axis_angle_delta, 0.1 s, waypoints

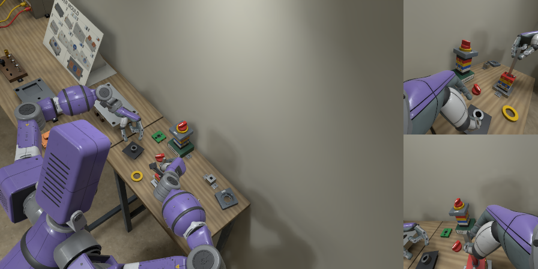R 503 43 164, 0 71 -70, 100 -4 -3, 0, tips 16 36 124, 16 56 125, 7 45 62, -10 44 56. L 508 266 80, -35 -57 -75, -86 51 1, 26, tips 15 -18 125, 15 -75 125, 6 -43 74, -10 -40 66. Base. Camera 52 -519 1310, 45 40 -80, 75 -66 9

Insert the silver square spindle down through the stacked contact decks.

right position: -0.4 -0.1 -0.1; rotation: 0.19 -0.86 -0.47 2.5; gripper: 0.0; thumb: 0.1 1.0 -0.3; index: 0.2 -1.0 -0.4; middle: 0.0 0.0 0.1; ring: 0.0 -0.1 0.0
left position: 0.0 0.0 0.0; rotation: -0.29 -0.44 -0.85 0.5; gripper: 2.6; thumb: 0.0 0.0 0.0; index: 0.0 0.0 0.0; middle: 0.0 0.0 0.0; ring: 0.0 0.0 0.0
base: 0.0 0.0 0.0
